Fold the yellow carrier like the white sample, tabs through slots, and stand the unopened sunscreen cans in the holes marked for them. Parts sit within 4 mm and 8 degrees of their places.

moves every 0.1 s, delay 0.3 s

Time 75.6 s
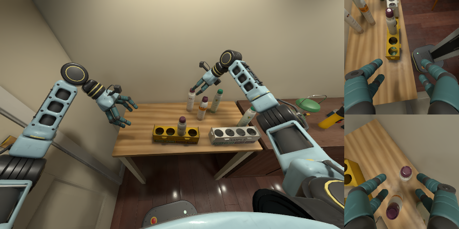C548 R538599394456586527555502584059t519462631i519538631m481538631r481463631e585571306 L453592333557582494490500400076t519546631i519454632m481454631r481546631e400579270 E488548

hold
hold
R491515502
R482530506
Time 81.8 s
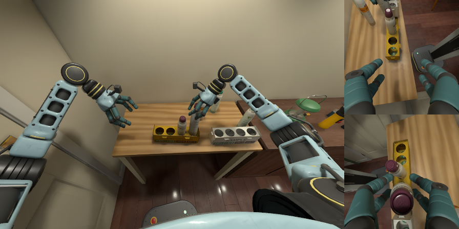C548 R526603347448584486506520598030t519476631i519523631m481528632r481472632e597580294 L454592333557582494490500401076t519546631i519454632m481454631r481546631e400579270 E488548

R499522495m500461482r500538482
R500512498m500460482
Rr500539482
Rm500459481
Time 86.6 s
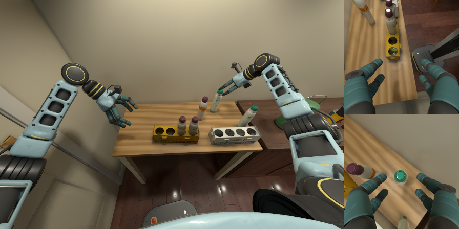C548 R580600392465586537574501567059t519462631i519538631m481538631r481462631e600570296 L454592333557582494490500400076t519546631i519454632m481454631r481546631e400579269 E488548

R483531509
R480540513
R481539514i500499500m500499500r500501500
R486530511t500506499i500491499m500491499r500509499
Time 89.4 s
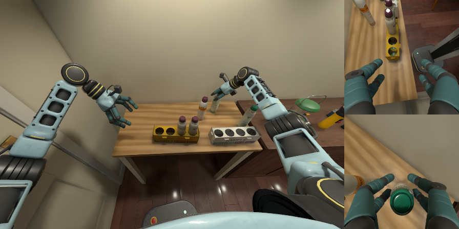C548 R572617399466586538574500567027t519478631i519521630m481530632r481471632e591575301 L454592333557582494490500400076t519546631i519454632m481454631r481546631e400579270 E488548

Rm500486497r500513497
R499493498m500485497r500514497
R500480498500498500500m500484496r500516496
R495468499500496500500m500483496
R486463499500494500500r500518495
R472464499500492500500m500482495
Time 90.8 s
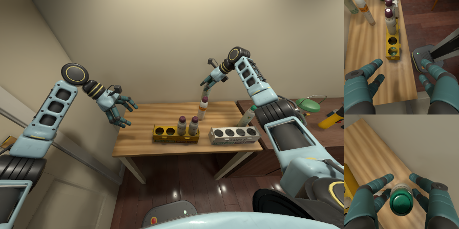C548 R549597400459586529560501580030t519477631i519523631m481528632r481471632e580567309 L454592333557582494490500400076t519546631i519454632m481454631r481546631e400579269 E488548

R448496462495487502500r500526491
R449500457495487502500m500474491r500527491
R449501455494487502500m500473490
R450501455494487503500m500472490r500528490
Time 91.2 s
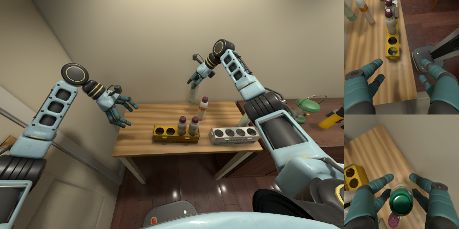C548 R528592395454587519547505588030t519477631i519523631m481528632r481472632e573564312 L454592333557582494490500401076t519546631i519454632m481454631r481546631e400579269 E488548

R449501455494487503500m500471489r500529489
R449502454494487503500r500530489
R449501454494487502500m500470489
R450502455494487502500m500469488r500531488
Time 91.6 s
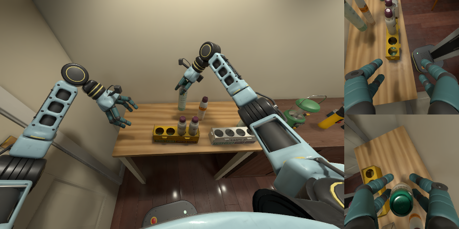C548 R510592380450587507533511594030t519477631i519523631m481528632r481472632e570570312 L454592333557582494490500401076t519546631i519454632m481454631r481546631e400579270 E488548

R452503456494487502500m500468488r500532488
R459508458494488502500m500468487r500532487
R469514462494490502500m500467487r500533487e488511496
R481515471496493502500m500466486r500534486
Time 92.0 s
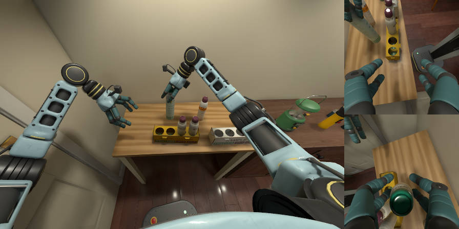C548 R492593365448585493518518597030t519477631i519523631m481528632r481472632e564574311 L454592333557582494490500401076t519546631i519454632m481454631r481546631e400579270 E488548

R492510483
R498504492m500465485r500535485
Rm500464485r500536485
Rr500536484
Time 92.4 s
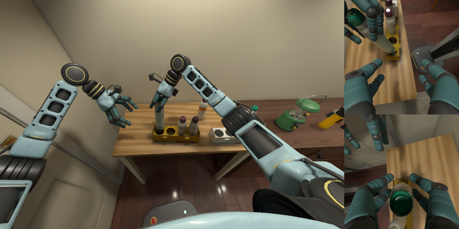C548 R480597352448584481505525597030t519477631i519523631m481528632r481472632e559577310 L454592333557582494490500400076t519546631i519454632m481454631r481546631e400579270 E488548

R501499499m500463484r500537484
R501500499m500462483r500538483
R503504499
R504509499m500461482r500539482
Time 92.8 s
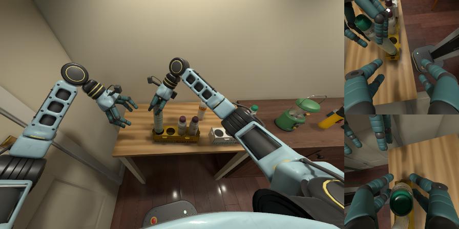C548 R479598350448583480504525597030t519477631i519523631m481528632r481472632e559578310 L454592333557582494490500400076t519546631i519454632m481454631r481546631e400579270 E488548

R504509502m500460482
R503506503r500540481
R501505501502500500500m500459481
R500506496505500500500r500541481
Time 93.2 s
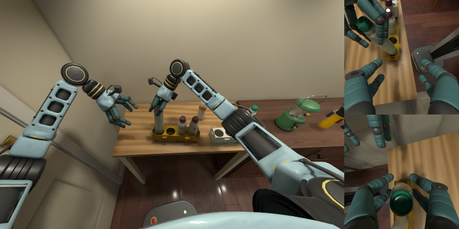C548 R479600350448583480504525597030t519477631i519523631m481528632r481472632e559579310 L454592333557582494490500400076t519546631i519454632m481454631r481546631e400579270 E488548

R500512486511500500500
R499519477516500499500
R498527475518500499500
R498532480516500500500
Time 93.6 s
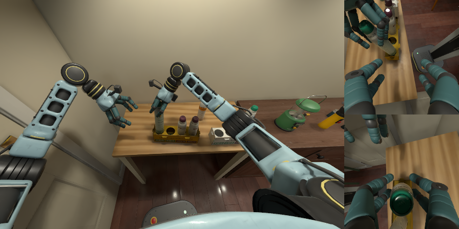C548 R480603350448584483504522597030t519477631i519523631m481528632r481472632e560580309 L454592333557582494490500400076t519546631i519454632m481454631r481546631e400579270 E488548

R498529488510499500500
R499522494
R500512497
hold
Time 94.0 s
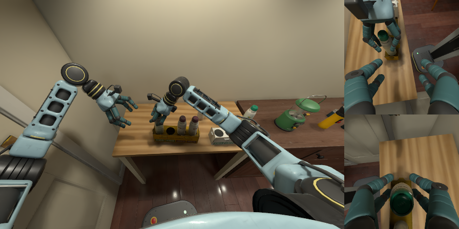C548 R479613344448586500504502600030t519477631i519523631m481528632r481472632e567588304 L454592333557582494490500400076t519546631i519454632m481454631r481546631e400579270 E488548

hold
hold
hold
Rt500493500i500507500m500464484r500536484
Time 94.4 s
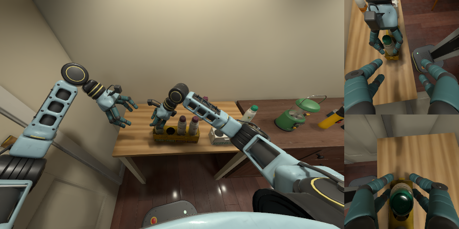C548 R479617343449586502503500600030t519477631i519523631m481528632r481472632e569591302 L454592333557582494490500401076t519546631i519454632m481454631r481546631e400579270 E488548

Rt500481500i500519500m500475490r500525490
Rt500478500i500522500m500481493r500518493
Rm500484495r500515495
Rm500487496r500512496
Rm500491497r500510497
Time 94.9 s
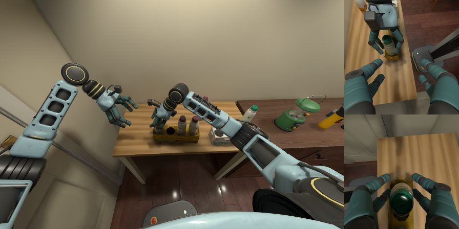C548 R479617343449586502503500600050t519466631i519532631m481528631r481472631e569591302 L454592333557582494490500400076t519546631i519454632m481454631r481546631e400579270 E488548

Rm500494498r500507498
Rm500497499r500503499
Rm500500499r500500499
Rm500503500r500497500
Rm500506501r500494501
Rm500508501r500492501
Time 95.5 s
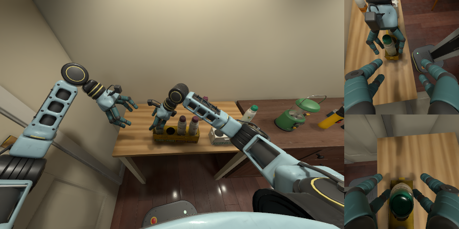C548 R479617343449586502503500600075t519454631i519545631m481530630r481470630e569591302 L454592333557582494490500400076t519546631i519454632m481454631r481546631e400579270 E488548

Rm500512501r500488501
Rm500511500r500489500
Rm500509500r500491500
hold
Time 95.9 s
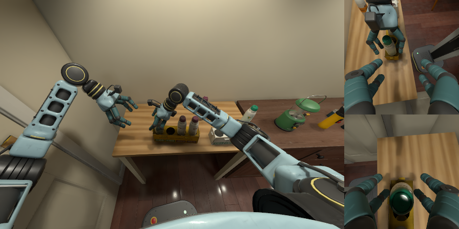C548 R479617343449586501503500600075t519454631i519545631m481535631r481464631e569591302 L454592333557582494490500400076t519546631i519454632m481454631r481546631e400579270 E488548

R501497499
R501487499
R501474499
R505459499
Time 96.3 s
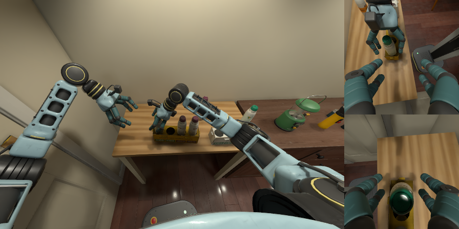C548 R479617343449586501503500600075t519454631i519545631m481545631r481455631e569591302 L454592333557582494490500400076t519546631i519454632m481454631r481546631e400579270 E488548

R512450499501502500500t500505500i500495500m500495500r500505500
R527456500500508500500
R542467501500515500500t500505500i500495500m500495500
R555480502500519500500t500505500i500495500m500495500r500505500
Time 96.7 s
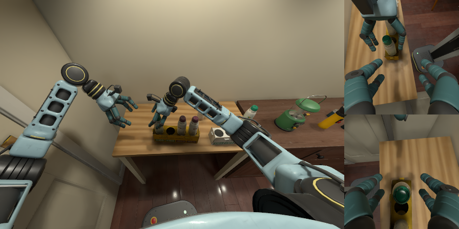C548 R480607343449586502504500600075t519454631i519545631m481546631r481454631e569588304 L454592333557582494490500400076t519546631i519454632m481454631r481546631e400579270 E488548

R563488502500520500500t500506500i500491500m500491500r500509500
R566492502500520500500t500502500i500497500m500497500r500503500e552494477
R567494502499520500500t500509499i500487499m500487499r500513499
R568495502499519500500t500499500i500502500m500502500r500498500
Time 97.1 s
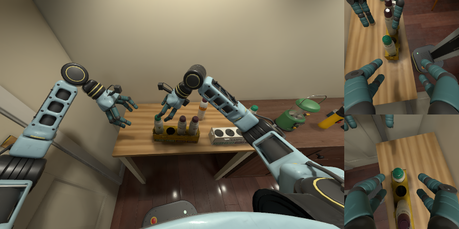C548 R494596344450586511521499598063t519460631i519540631m481540631r481460631e578585303 L454592333557582494490500400076t519546631i519454632m481454631r481546631e400579270 E488548

R569495502499519499500
R569495502500519499500
R568495502500520499500r500497500
R568496503500520499500
